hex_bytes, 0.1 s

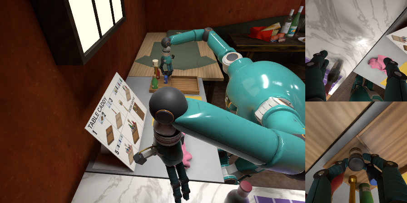R 73 648 1177, -1 100 -5, 70 -3 -72, 23, tips 0 -22 145, 12 22 146, -12 13 146. L 21 444 262, 0 100 1, -44 -1 90, 126, tips 0 75 145, 12 -74 147, -12 -74 147. Base. Camera 711, -2 61 79, 100 4 0

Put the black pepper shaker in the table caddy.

805806824800800800EF8800800800800800800800800800800800800800800800000800800800800800800800800800800800800
